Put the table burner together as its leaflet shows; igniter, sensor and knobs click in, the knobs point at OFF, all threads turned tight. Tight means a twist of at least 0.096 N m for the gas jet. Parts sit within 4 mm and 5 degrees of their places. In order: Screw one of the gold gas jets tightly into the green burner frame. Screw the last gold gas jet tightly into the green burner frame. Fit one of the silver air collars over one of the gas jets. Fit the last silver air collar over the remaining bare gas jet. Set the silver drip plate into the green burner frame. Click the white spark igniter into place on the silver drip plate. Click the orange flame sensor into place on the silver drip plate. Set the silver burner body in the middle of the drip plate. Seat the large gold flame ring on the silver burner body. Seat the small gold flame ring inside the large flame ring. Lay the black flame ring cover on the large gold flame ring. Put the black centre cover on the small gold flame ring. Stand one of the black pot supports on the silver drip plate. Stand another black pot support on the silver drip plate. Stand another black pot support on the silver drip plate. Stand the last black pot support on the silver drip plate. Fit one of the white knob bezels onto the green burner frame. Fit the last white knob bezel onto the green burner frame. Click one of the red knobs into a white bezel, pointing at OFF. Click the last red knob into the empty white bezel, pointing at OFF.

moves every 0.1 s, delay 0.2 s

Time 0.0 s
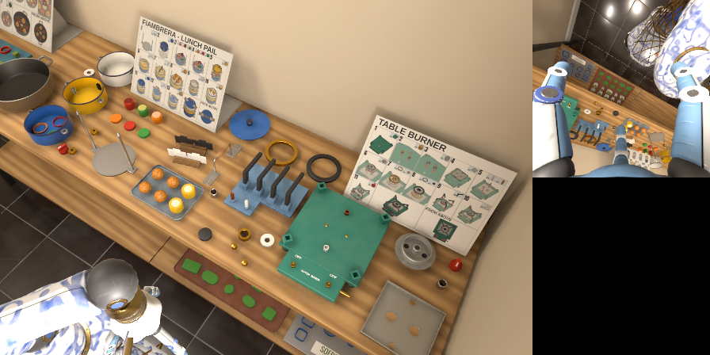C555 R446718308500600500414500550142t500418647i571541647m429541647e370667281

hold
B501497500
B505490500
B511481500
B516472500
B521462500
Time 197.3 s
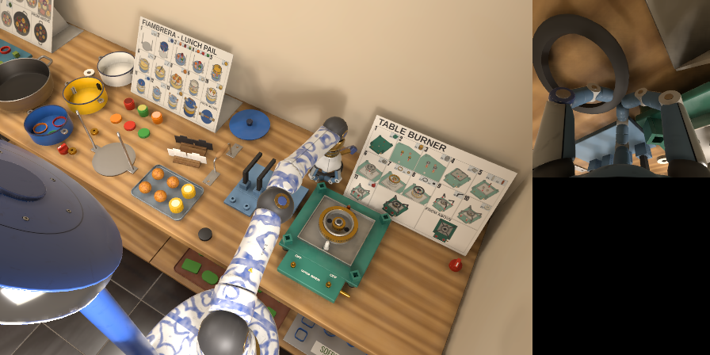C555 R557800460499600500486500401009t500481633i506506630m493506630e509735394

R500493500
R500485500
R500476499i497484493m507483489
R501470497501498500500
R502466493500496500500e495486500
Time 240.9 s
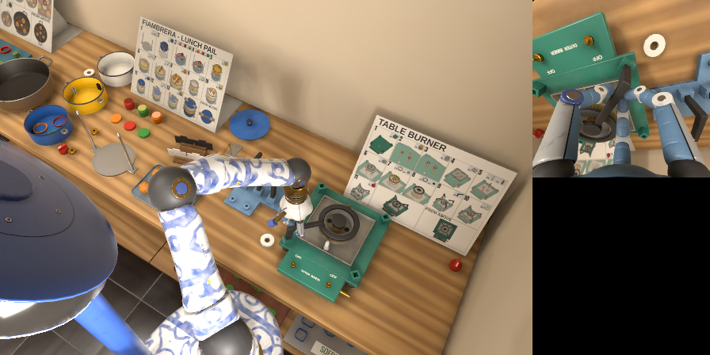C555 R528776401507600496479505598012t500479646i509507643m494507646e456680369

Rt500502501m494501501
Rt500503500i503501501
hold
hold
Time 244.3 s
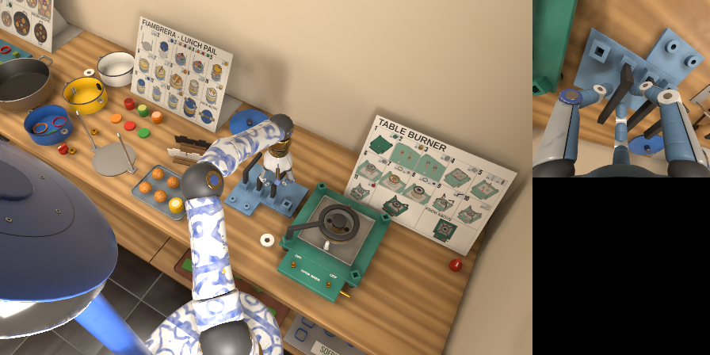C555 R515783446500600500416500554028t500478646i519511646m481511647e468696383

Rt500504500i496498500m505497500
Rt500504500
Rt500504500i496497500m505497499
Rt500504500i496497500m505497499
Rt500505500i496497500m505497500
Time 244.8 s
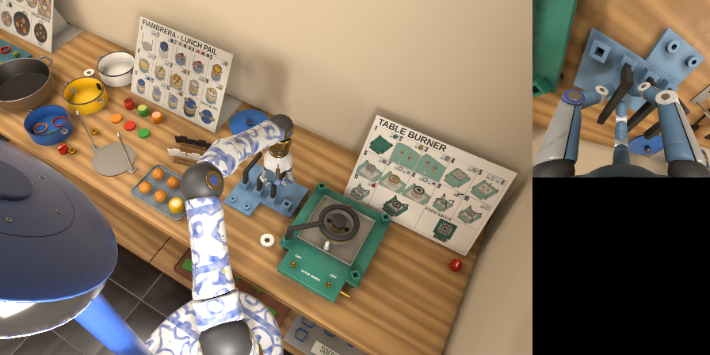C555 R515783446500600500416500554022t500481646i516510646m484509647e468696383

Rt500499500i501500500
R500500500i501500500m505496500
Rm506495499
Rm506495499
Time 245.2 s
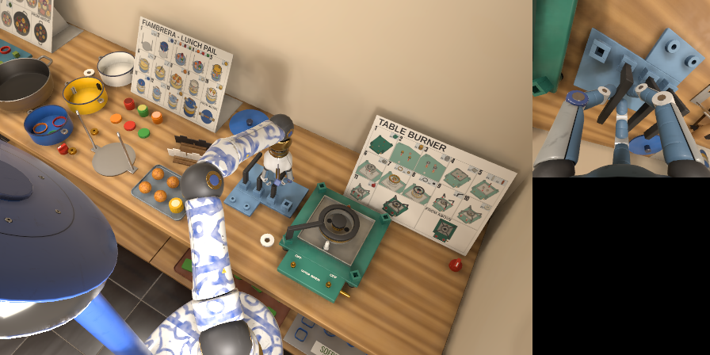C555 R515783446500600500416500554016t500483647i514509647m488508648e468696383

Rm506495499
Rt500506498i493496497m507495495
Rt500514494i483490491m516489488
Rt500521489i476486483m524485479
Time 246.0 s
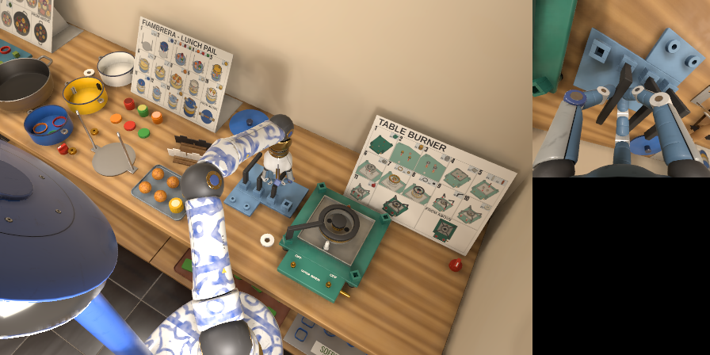C555 R515783446500600500416500554006t500483646i507505644m497505645e468696383

R500475499
R500483500
R500493500
hold
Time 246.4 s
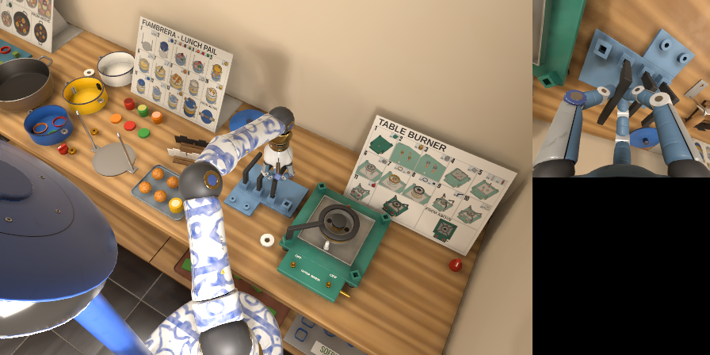C555 R516774446500600501416500554006t500483646i507505644m497505645e468693382

hold
R500487499
R502474498500499500500
R509463488500496499500
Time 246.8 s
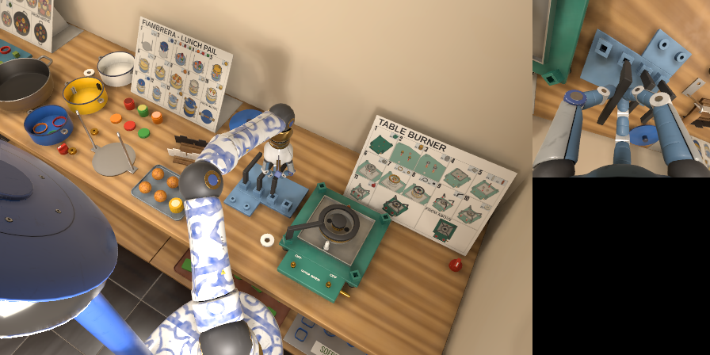C555 R515773446500600500416499554006t500483646i507505644m497505645e468692381

R517459477500493499500m520483483e503476484
R525463465500490500500e504472480
R531472458500488500500e506471477
R534480454501486499500e509471476
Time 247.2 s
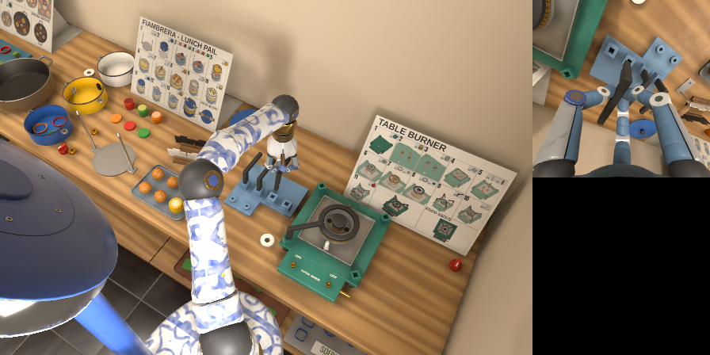C555 R519760442500600501413500549006t500483646i507505644m497505645e469685377

R535485452500486499500e511473476
R536489451500485499500e513476477
R537492451500485499500e515479477
R537496450500485498500e516481478
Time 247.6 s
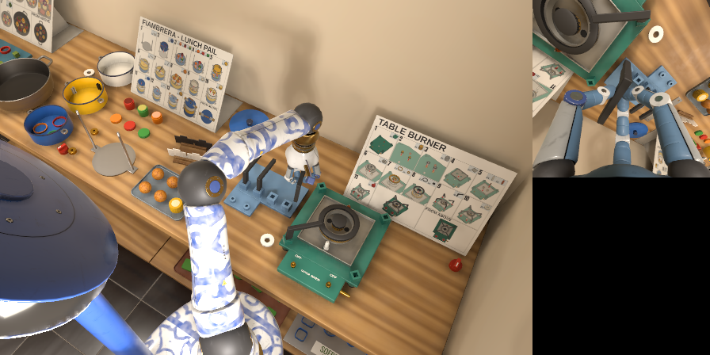C555 R532750424501600502405500532006t500483646i507505644m497505645e472673367

R537498450500485498500e518483479
R536502451500485498500e519486481
R536506452500486499500e520489483
R535510452500486499500e526489480
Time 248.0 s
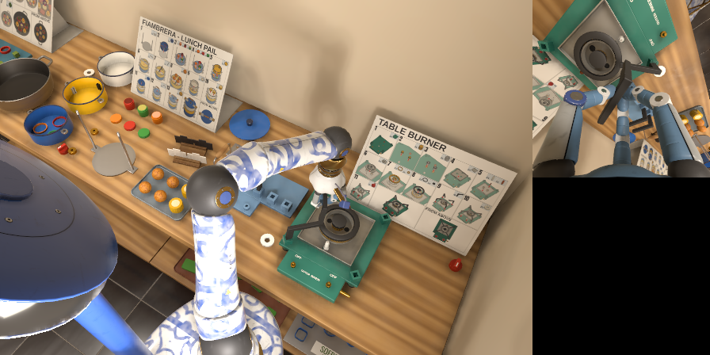C555 R547748403502600503401501511006t500483646i507505644m497505645e479664357

R534515454500486498500e531488475
R530523459500488498500t500522488m519482483e532492477
R525529467501490498500e531496483
R515529481e524500490
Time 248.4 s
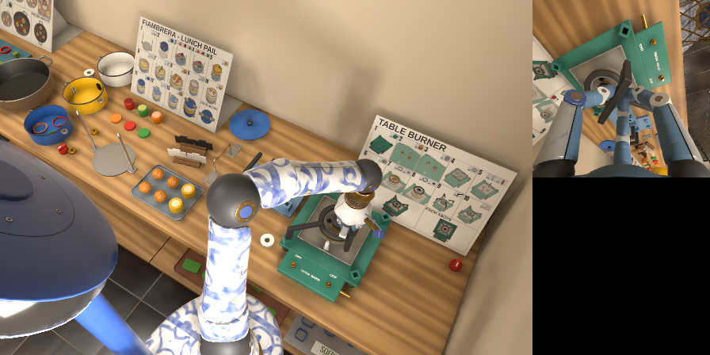C555 R561753383502600504400502490006t500483646i508505644m497505645e490660349

R506523492500498499500e516501495
R501514499e509501498
R500507500e505500498
Re503499496
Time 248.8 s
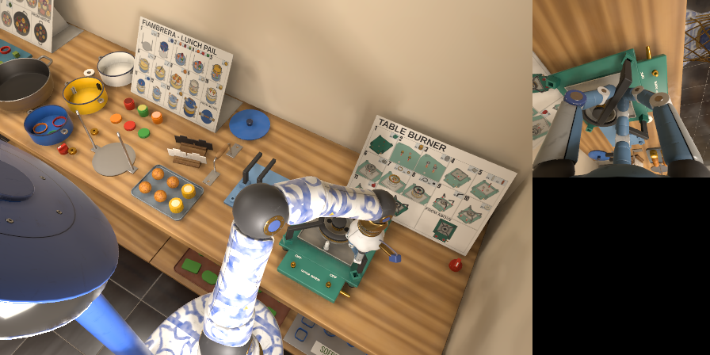C555 R568765374502600504402503481006t500483646i507505644m497505645e501659345

hold
R500499500
Re502499496
hold
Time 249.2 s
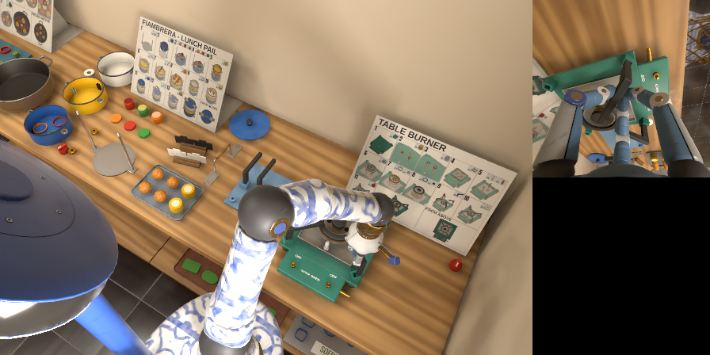C555 R568767373503600504402503481006t500483646i507505644m497505645e503659344

hold
hold
R497501500501500500500
R495504500502500500500m518481483e501497493
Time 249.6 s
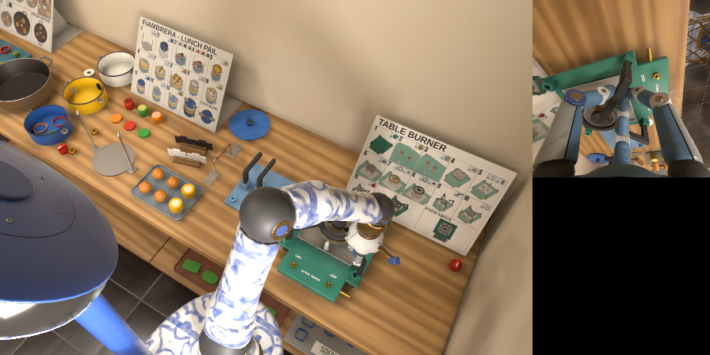C555 R568767374503600504402503481006t500483646i507505644m497505645e503659343

R495507499502500500500e504498494
R498510499e505500497
R499513500501500500500e507502500
R500514500e509503500
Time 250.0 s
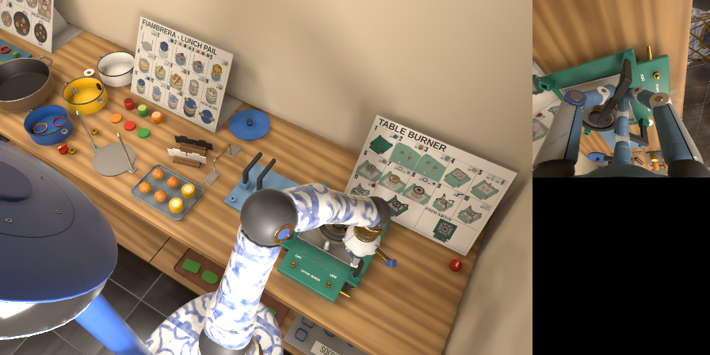C555 R566770373503600506402504481006t500483646i507505644m497505645e504659341

R500513500e509503500
R500510500e507502500
R500505500e504501499
hold
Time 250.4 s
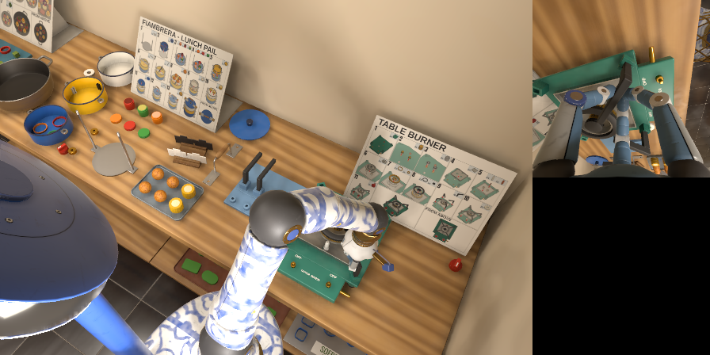C555 R566776374502600507402504481006t500483646i507505644m497505645e508660341

hold
hold
R500501500t500512495i490493494m510491493
Rt500499500i499500500m501500500
Ri501500500m499500500
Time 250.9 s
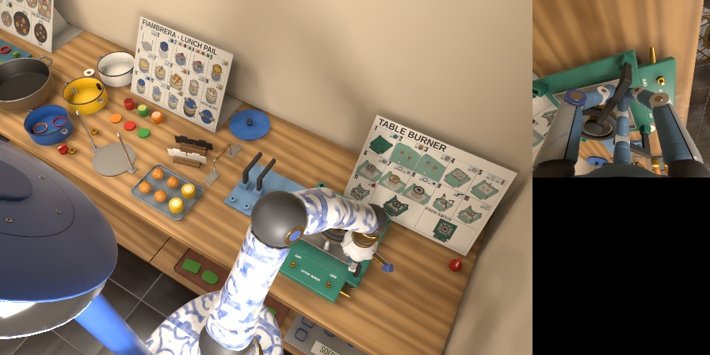C555 R566776374503600507402504481006t500483646i507505644m496505645e509660341

Rt500499500i501501500m499500500
Rt500499499i501501499m498500499
Rt500498499i502501499m498501499
Rt500494500i507503501m490504500
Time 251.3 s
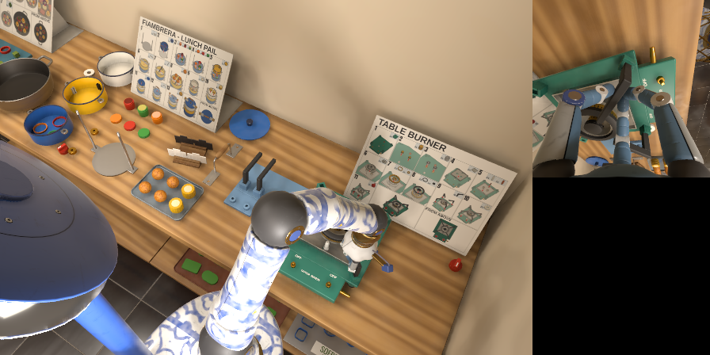C555 R566776374503600507402504481010t500480647i509507644m495506646e509660341

R500500500i508503502m485506500
Rt500497500i507503502m488504501
Rt500501500m494502501
Rt500504500i503501501
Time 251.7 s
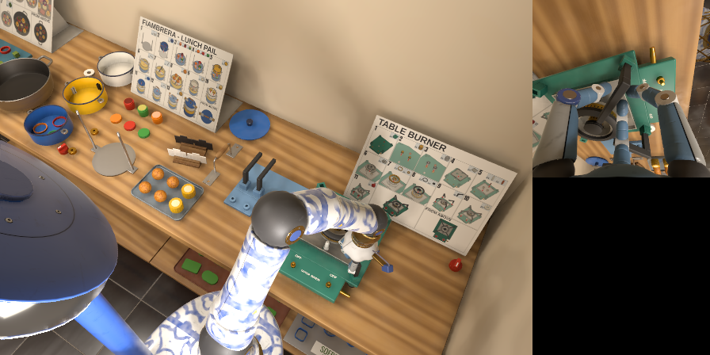C555 R566777374503600507402504481025t500475646i515509645m485510646e509660341

Ri502501501
Rt500502500
hold
hold
R500488500
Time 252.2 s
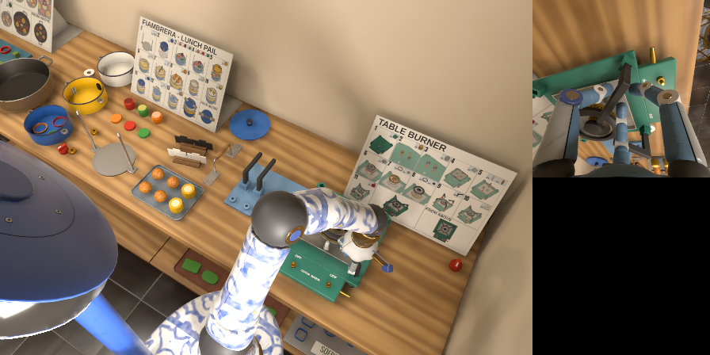C555 R566777374503600507402504481028t500478646i519511646m481511646e509660341

R499476501500501500500e492492485
R492471508500503500500e488491486
R484473518499505500500
R474479533499508501500
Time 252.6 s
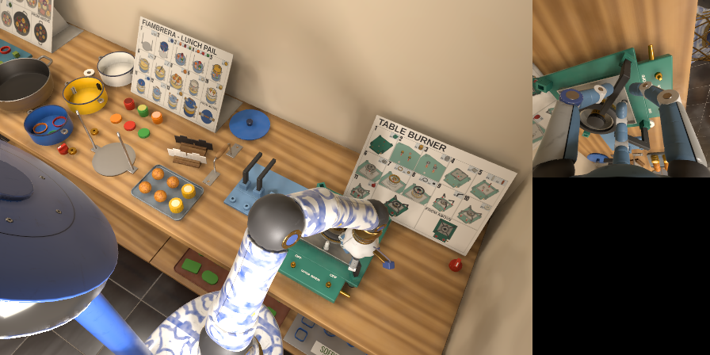C555 R566770374503600507402504482028t500478646i519511647m481511646e507659339

R467486542499511502500
R463490546499513502500
R462494546499513501500
R462497546499513501500
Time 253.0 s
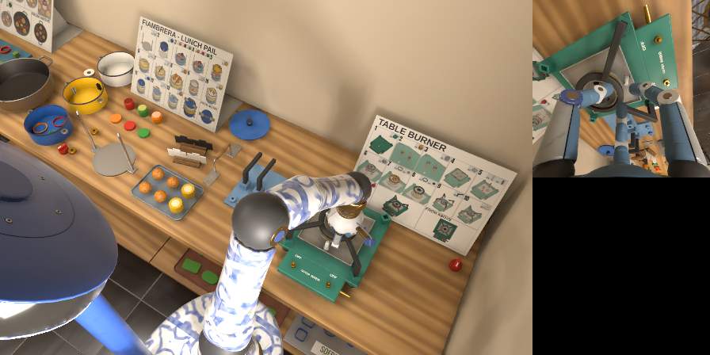C555 R554762389503600506400503495028t500478646i519511647m481511646e501657338

R462499547499513502500
R462499547500513502500
R462501547500513502500e486512527
R462502546500512501500
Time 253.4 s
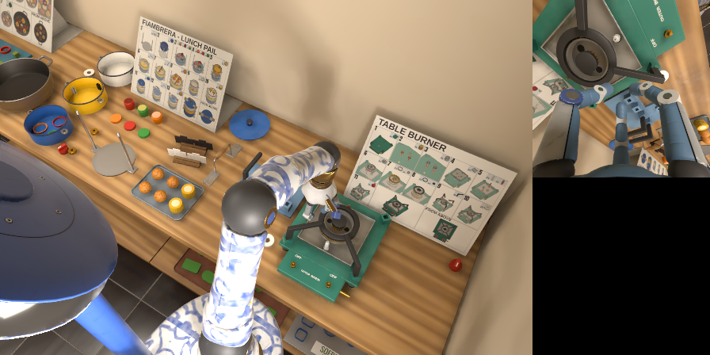C555 R539761408502600503401502514028t500478646i519511647m481511646e496659346

R462504547499512501500
R463506547499513501500
R463508546500513501500
R463510546500512501500
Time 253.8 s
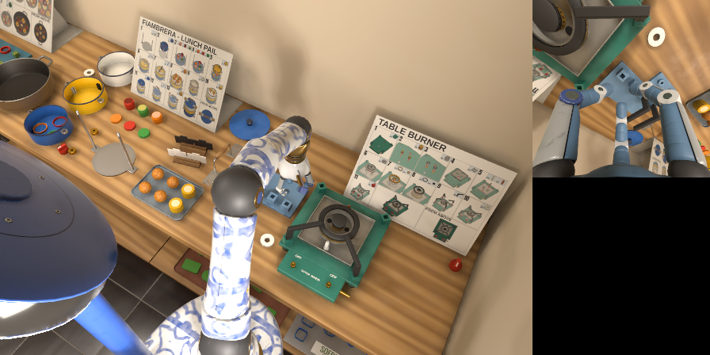C555 R523762428502600501405501532028t500478646i519511647m481511646e490665358

R464512544500512501500
R469518539500511501500
R474522532500509501500
R485522519e492522517
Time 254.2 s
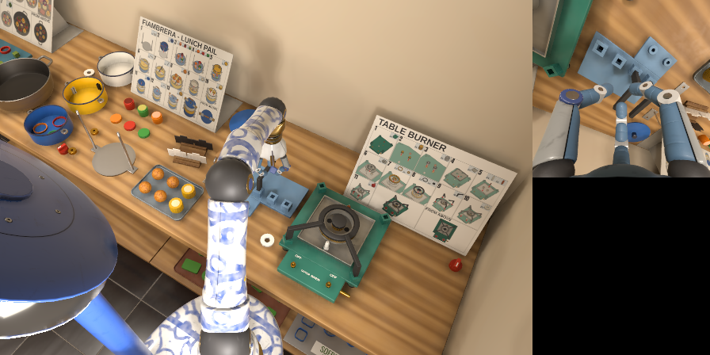C555 R508767447501600500412501548028t500478646i519511647m481511646e485677371

R495520508501502500500
R500513501
R501507500
hold
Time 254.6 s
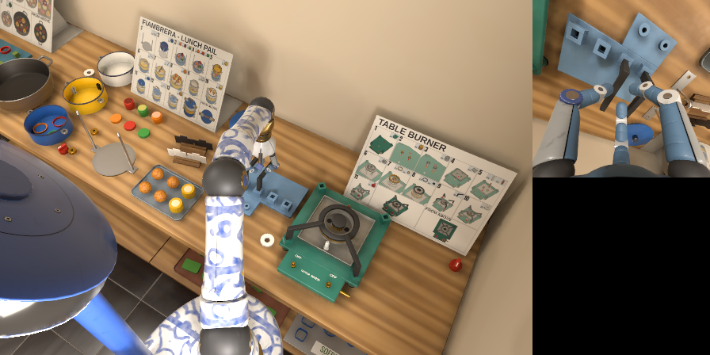C555 R503776454501600499416501554028t500478646i519511647m481511646e482687379

hold
R500500499
hold
R500500500
